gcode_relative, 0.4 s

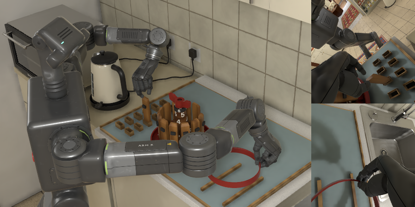R 598 -76 100, -29 8 -95, 93 -22 -30, 0, tips 14 39 124, 24 50 125, 6 52 124, -10 43 56, -22 42 51. L 302 374 157, 8 -15 -99, 88 47 0, 8, tips 16 -30 124, 16 -63 124, 6 -43 74, -10 -40 66, -21 -39 59. Base. Camera 70 -1318 1186, 13 83 -53, 98 -20 -7

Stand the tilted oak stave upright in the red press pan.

T2 G91 G1 X-1.5 Y0.6 Z-25.8 A0.0 B0.0 C-0.5 S12.4
T2 M100 (thumb) -1.7 6.9 2.5
T2 M100 (index) -1.7 -9.3 2.6
T2 M100 (middle) -0.2 0.0 1.9
T2 M100 (ring) 0.0 0.3 1.5
T2 M100 (little) -0.2 0.2 1.1
